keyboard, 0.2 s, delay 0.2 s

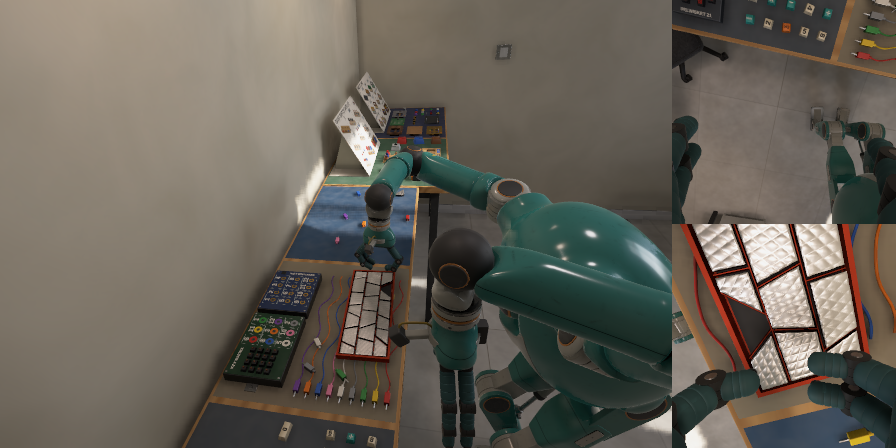R 67 725 930, -2 100 1, -91 -2 41, 32, tips 0 -25 129, 12 24 130, -12 24 130. L 121 520 374, 0 100 0, 5 0 100, 126, tips 0 75 145, 12 -74 147, -12 -74 147. Base. Camera 786, -4 52 85, 100 8 0

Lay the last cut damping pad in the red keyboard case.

R> d14 w57 e3 x1
